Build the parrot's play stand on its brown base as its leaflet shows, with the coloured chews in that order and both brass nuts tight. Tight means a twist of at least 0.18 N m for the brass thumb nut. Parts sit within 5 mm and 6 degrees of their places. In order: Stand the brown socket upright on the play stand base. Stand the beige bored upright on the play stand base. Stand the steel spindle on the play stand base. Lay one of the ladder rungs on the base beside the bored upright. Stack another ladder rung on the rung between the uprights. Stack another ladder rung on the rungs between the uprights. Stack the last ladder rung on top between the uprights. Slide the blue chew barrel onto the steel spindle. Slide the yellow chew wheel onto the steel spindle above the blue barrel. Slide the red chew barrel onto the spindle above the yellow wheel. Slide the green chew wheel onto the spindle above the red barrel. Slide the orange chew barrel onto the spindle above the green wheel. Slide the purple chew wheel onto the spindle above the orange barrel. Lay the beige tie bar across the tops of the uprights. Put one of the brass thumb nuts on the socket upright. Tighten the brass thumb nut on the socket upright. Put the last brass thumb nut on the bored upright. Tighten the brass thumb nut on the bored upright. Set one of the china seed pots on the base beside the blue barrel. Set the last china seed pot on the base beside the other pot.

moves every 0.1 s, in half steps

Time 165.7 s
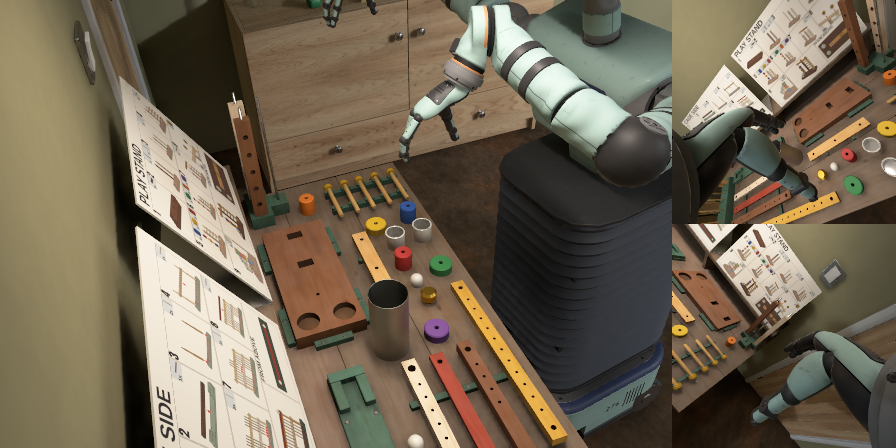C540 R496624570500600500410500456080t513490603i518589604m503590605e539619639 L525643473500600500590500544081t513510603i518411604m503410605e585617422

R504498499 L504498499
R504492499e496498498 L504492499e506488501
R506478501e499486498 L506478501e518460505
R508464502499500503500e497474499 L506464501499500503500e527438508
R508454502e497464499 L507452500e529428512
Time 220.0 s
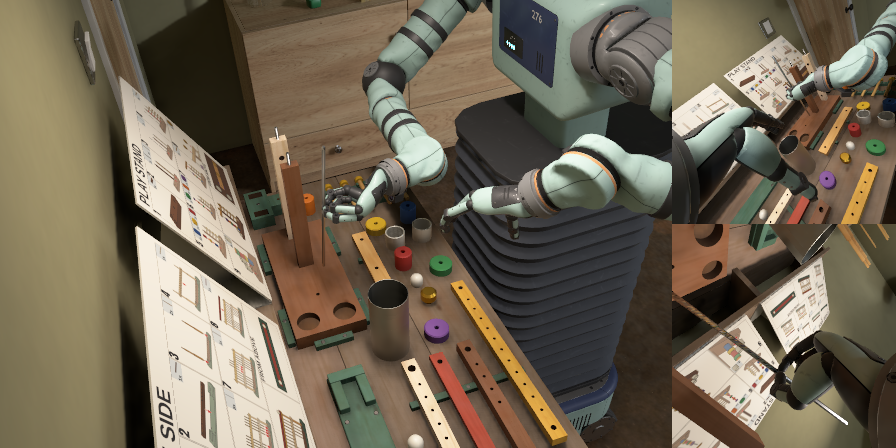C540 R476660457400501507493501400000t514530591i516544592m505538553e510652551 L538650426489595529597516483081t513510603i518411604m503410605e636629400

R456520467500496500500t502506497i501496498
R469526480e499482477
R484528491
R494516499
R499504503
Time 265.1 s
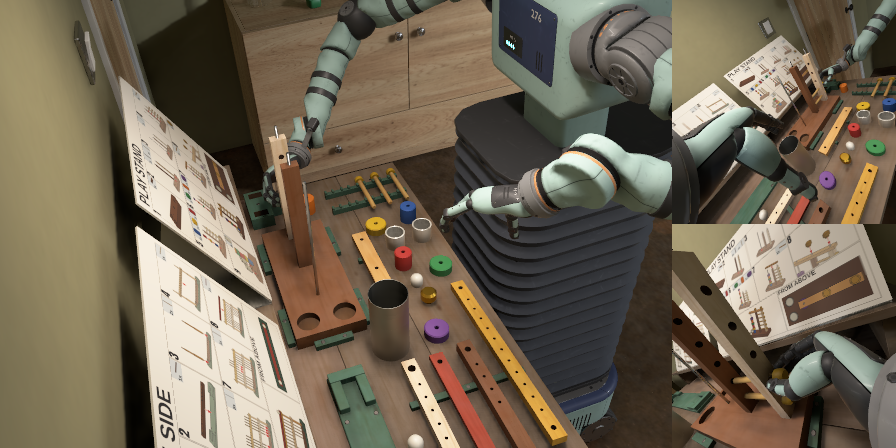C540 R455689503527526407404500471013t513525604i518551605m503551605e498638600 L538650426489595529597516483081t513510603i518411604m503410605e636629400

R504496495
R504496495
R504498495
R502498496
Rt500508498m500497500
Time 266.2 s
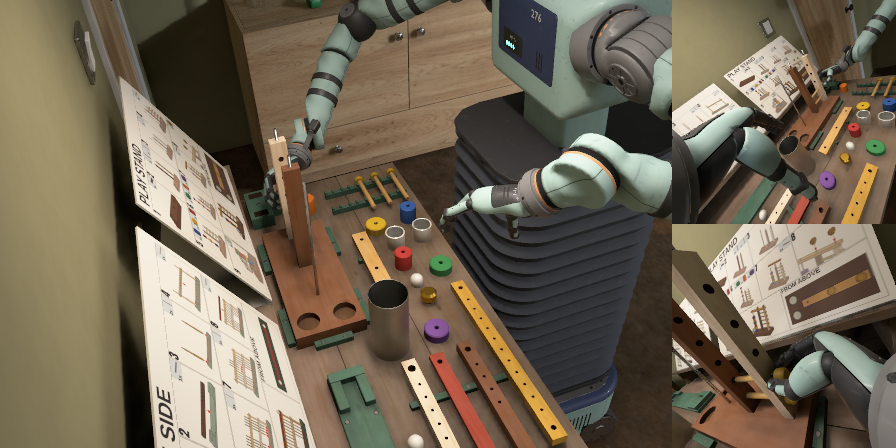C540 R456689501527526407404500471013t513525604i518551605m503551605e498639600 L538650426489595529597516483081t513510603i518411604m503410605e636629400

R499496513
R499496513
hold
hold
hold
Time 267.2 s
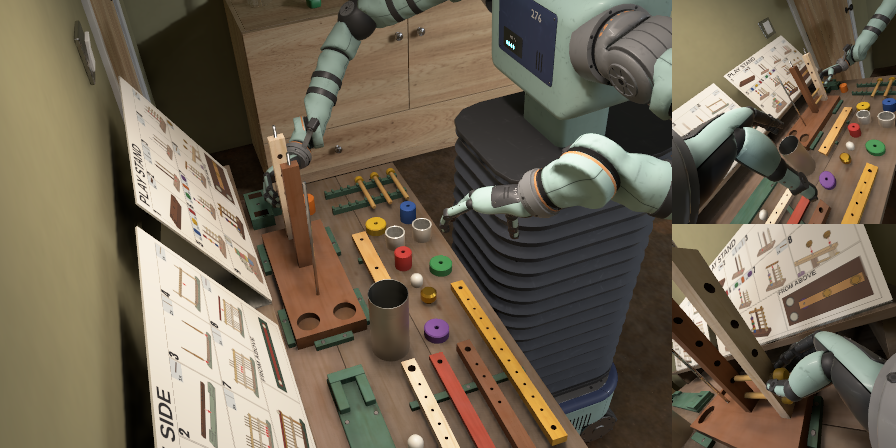C540 R455689503527526407404500472015t513524604i518551605m503551606e498638600 L538650426489595529597517483081t513510603i518411604m503410605e636629400

Rt500498500i500503500m500503500
R501498502503500501500t500497500i500503500m500503500
R501496504511500502500t500495500i500505500m500507500
R499492510521498505500t500497500i500505500
R498490511524498508500
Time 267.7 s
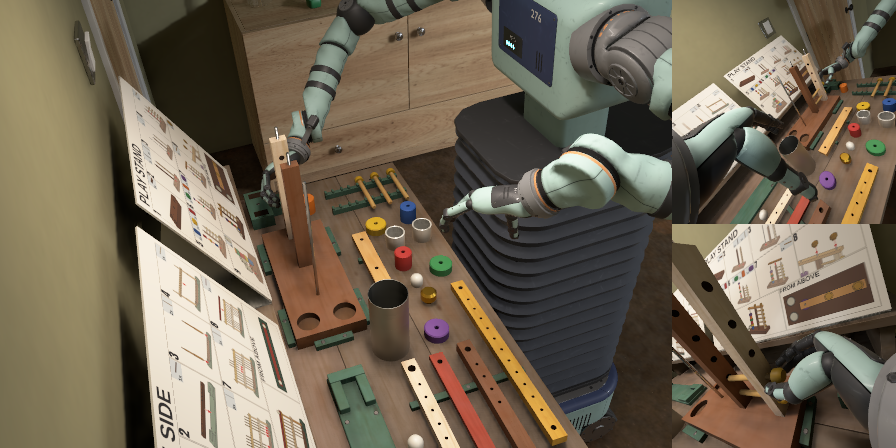C540 R455688504527537411404500471026t513520604i518558605m503559606e498636602 L538650426489595529597517483081t513510603i518411604m503410605e636629400

R498490511524498508500
R500494507516498506500i500501500
hold
hold
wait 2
R502498496t500505500i500496500m501494499
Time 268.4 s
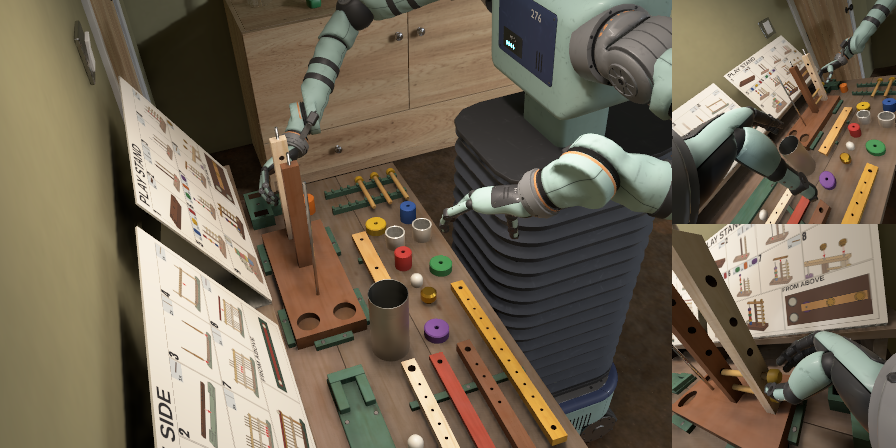C540 R454688505526546415405500470028t513519604i518559605m503560606e498634604 L538650426489595529597516483081t513510603i518411604m503410605e636629400

R504498492500498500500
R503498493i500496500m500494500
Rt500504500i500496500m500495500
Ri500496500m500495500
Rt500499500i500496500m500497500
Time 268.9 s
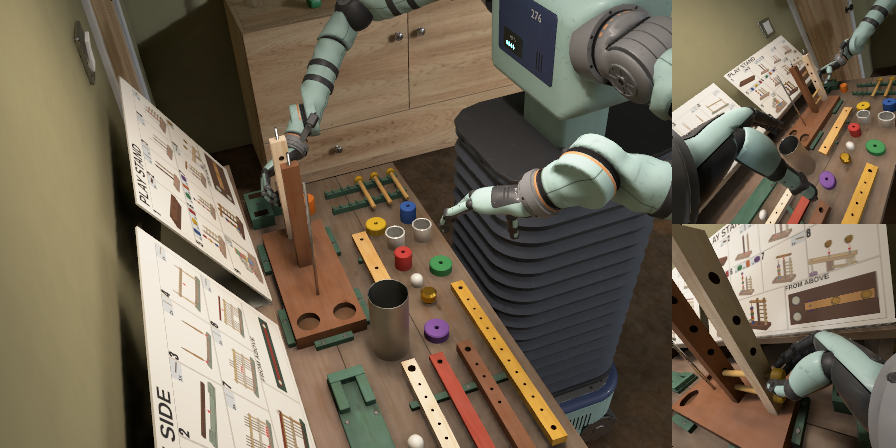C540 R454688504527546415405500469016t513524605i518553605m503552606e497634603 L538650426489595529597516483081t513510603i518411604m503410605e636629400

Ri500496500m500500499
Ri500495500
Rt500502500i499500500m500499500
Rt500507499i500499499m500497500
Rt500508499i500498499
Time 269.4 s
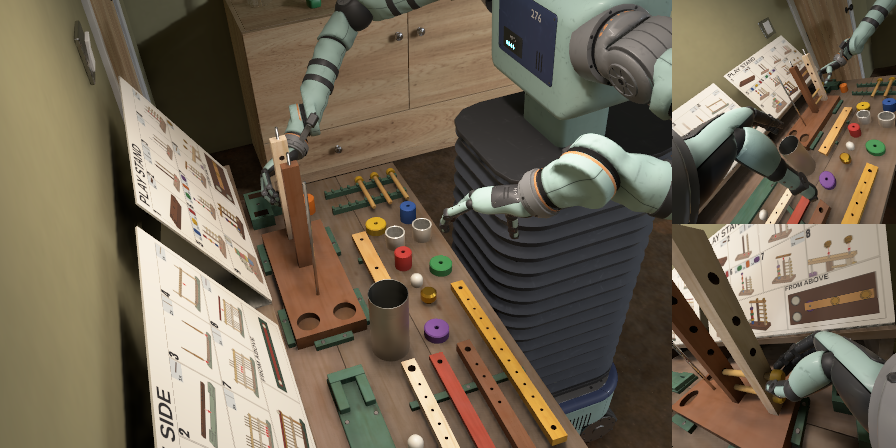C540 R454688504527546415405500469015t513523605i518551605m503551605e497634603 L538650426489595529597516483081t513510603i518411604m503410605e636629400

Rt500506499
Ri500496499m500497499
Rt500507498
hold
Rt500508498i499495499m501495499
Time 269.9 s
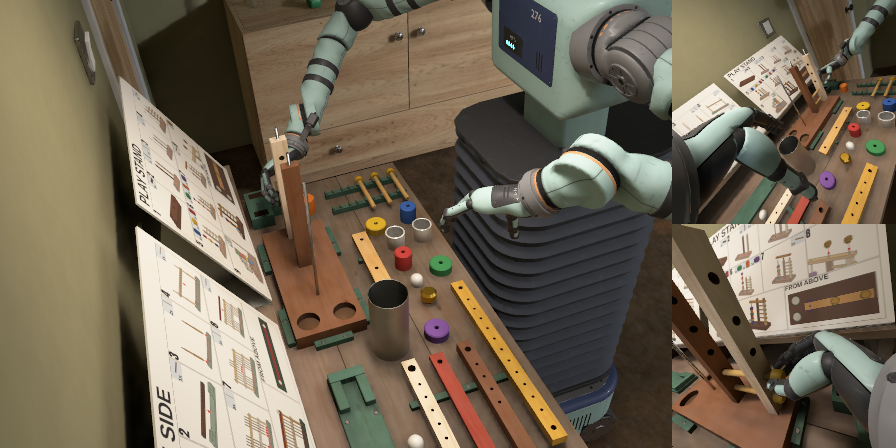C540 R454688504527546415405500469014t513525605i518551605m503551606e497634603 L538650426489595529597517483081t513510603i518411604m503410605e636629400

Rt500508498i499494498m501495498
R504498502500504500500
R504498502500506500500t500509498
Rt500510497
R505496497
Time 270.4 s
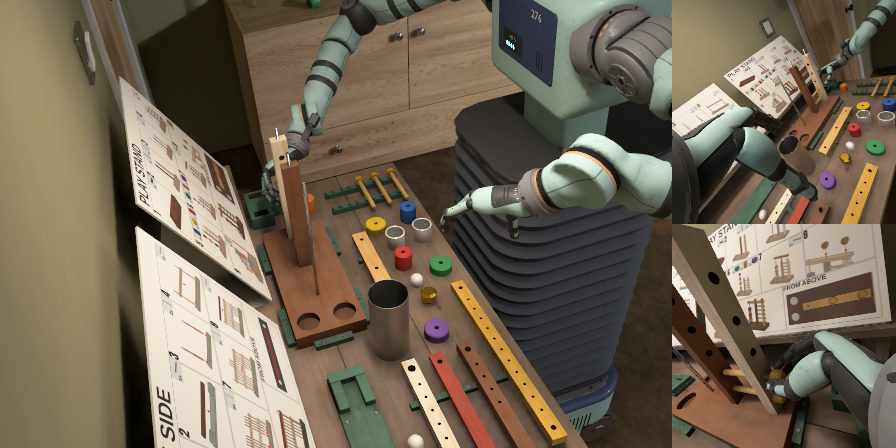C540 R455688504525546415404500472013t513524605i518550605m504550605e499637604 L538650426489595529597517483081t513510603i518411604m503410605e636629400

R506498494t500511497
R503498493m500495498
R502498496
Rt500511497i500494498
hold
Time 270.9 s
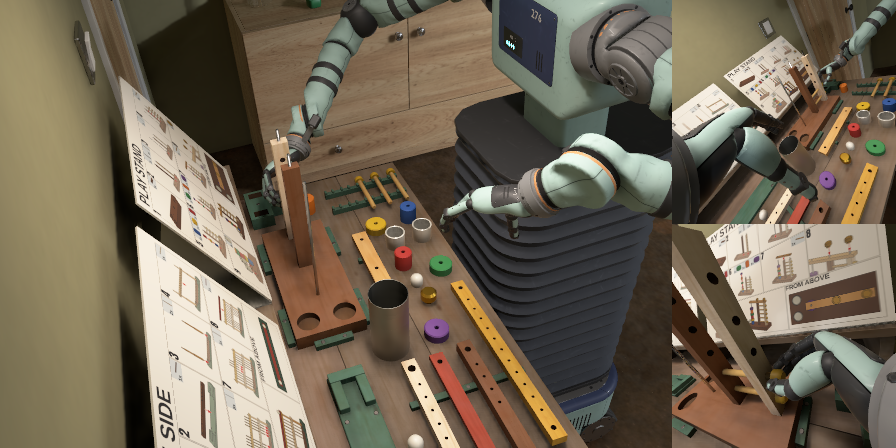C540 R455688503525546415404500472013t513524604i518550605m503550605e500639604 L538650426489595529597517483081t513510603i518411604m503410605e636629400

hold
R500498507
R499498513
R499496510
hold
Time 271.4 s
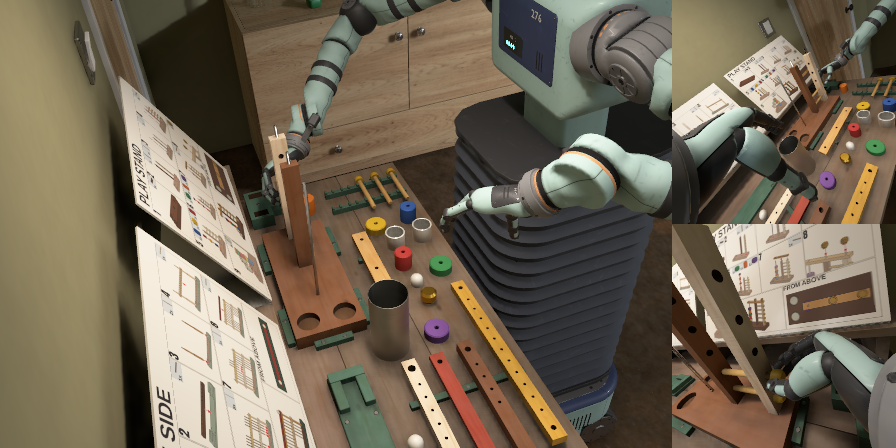C540 R455688504525546415404500472013t513524604i518550605m503551605e499637604 L538650426489595529597517483081t513510603i518411604m503410605e636629400

hold
hold
hold
hold
R503498501
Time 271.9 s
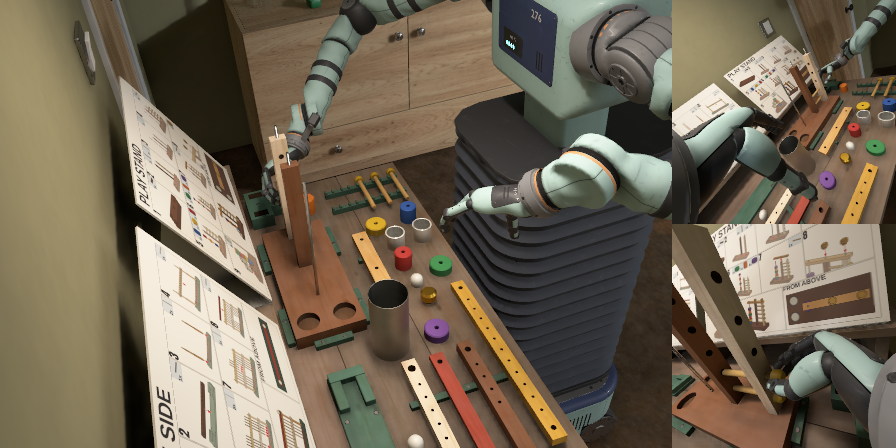C540 R455688504525546415404500472013t513524604i518550605m503551605e499637604 L538650426489595529597517483081t513510603i518411604m503410605e636629400

R503498498
R504496495
R504496492
R504496492
hold
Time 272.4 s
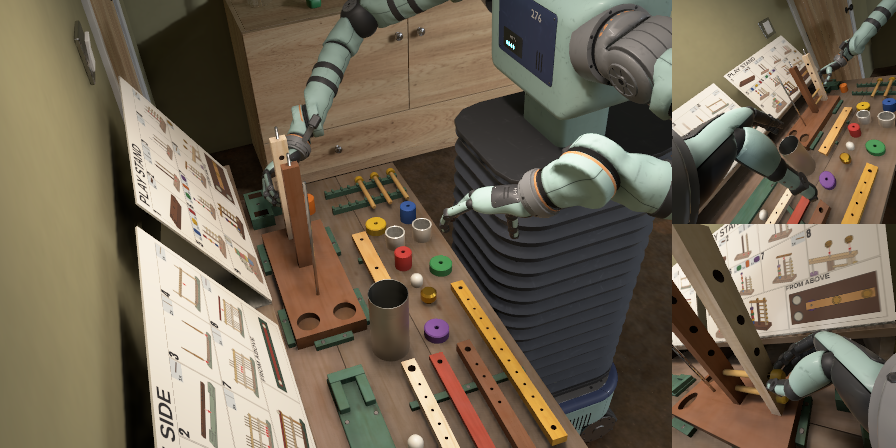C540 R455688502525546415404500472013t513524604i518550605m503551605e500639604 L538650426489595529597516483081t513510603i518411604m503410605e636629400

hold
hold
hold
hold
R503498501t500507498i499497499m500497498
Rt500501500i500499500m500499500
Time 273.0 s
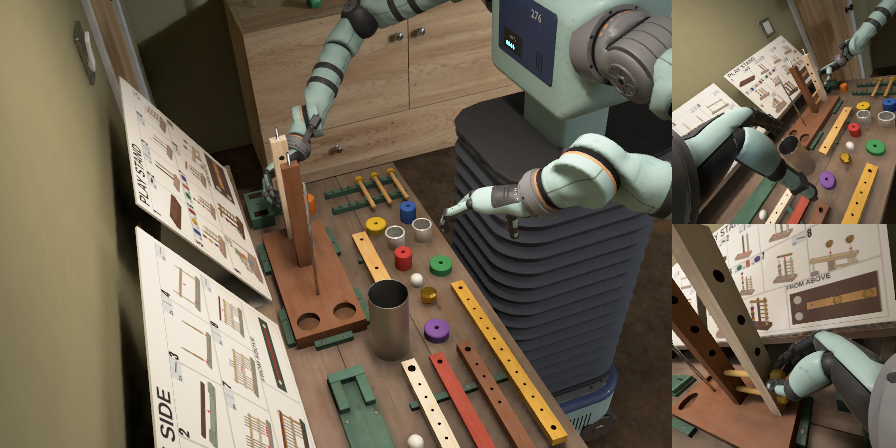C540 R455688502525546415404500472013t513524604i518550605m503551605e500639604 L538650426489595529597517483081t513510603i518411604m503410605e636629400

Rt500499500i500501500m500501500
Rt500499500i500501500m500502500
Rt500498500i500502500m500502500
Rt500498500i500503500m500503500
R501496502t500495500i500508500m500507500
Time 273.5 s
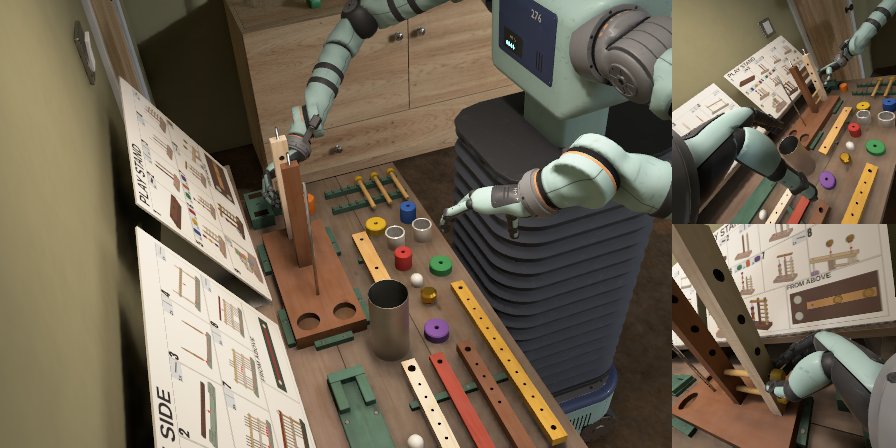C540 R455689502525546415404500472019t513522605i518553605m503553606e500639604 L538650426489595529597517483081t513510603i518411604m503410605e636629400

R499496506t500497500i500507500
R495496518501500502500
R490498524504500502500
R480498516508498502500
R473498503512498504500
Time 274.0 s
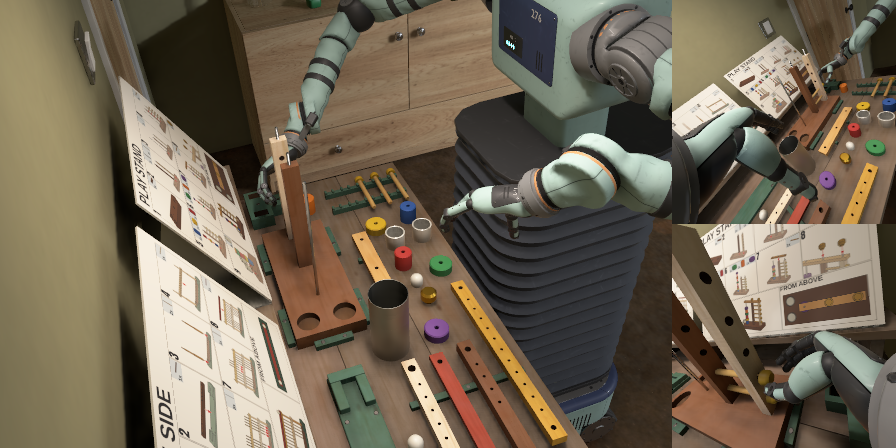C540 R452689506525548416404500471028t513519605i518559605m503559606e497633603 L538650426489595529597517483081t513510603i518411604m503410605e636629400

R483496490509498503500
R499498484506500501500
R503496491
hold
hold
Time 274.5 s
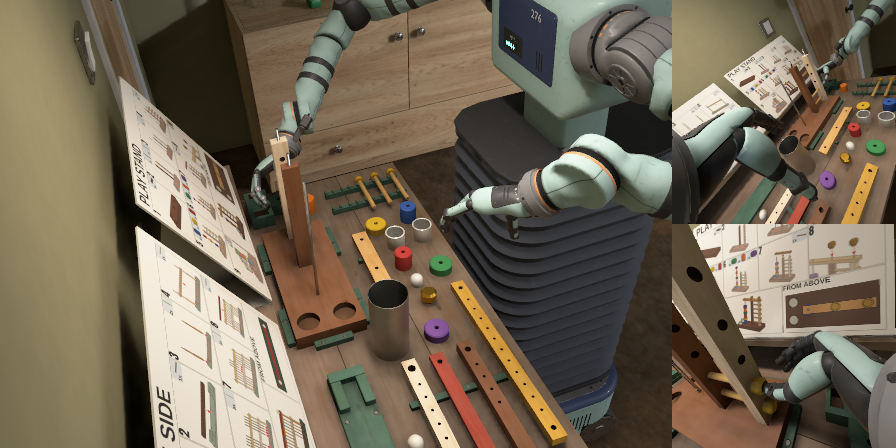C540 R450689503525553419404500471028t513519605i518559605m503560606e496632601 L538650426489595529597517483081t513510603i518411604m503410605e636629400

R501498502
hold
R501498504
R500498522
R501498538
